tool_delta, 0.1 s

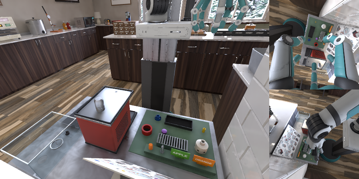R 266 53 481, 0 100 1, -85 0 -52, 91, tips 0 -53 147, 51 -17 147, 31 43 147, -31 43 147, -51 -16 147. Base. Camera 576, -2 53 85, 100 4 0

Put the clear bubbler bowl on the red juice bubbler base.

R472547525500500524481t500511500i489503500m494491500r506491500l511503500 B500500500
